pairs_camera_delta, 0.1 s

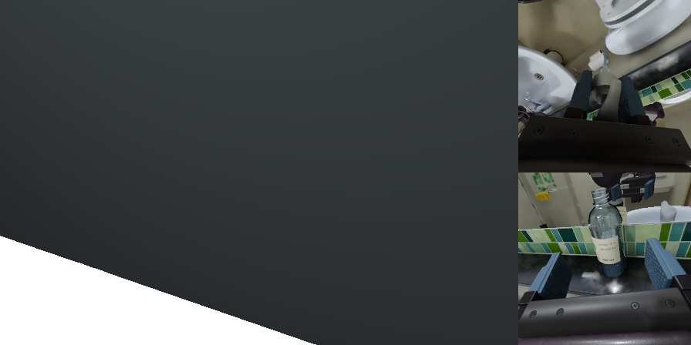R -334 91 1316, -21 54 -81, -98 -8 20, 94. L 199 -87 1159, 6 83 56, 30 52 -80, 32. Camera 911, -5 -83 -55

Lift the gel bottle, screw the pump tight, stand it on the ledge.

R: position x=+0 y=+0 z=+0 rotation rx=+0.0 ry=+0.0 rz=-0.1 | L: position x=+0 y=+0 z=+0 grip=-32
